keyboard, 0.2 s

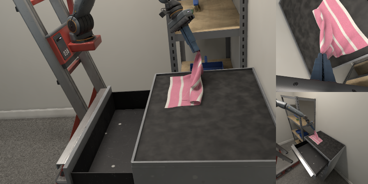R 190 470 1351, 33 82 -46, -50 57 65, 2. Camera 1570, -6 43 90, 99 14 0

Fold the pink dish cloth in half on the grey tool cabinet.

> a16 f5 w7
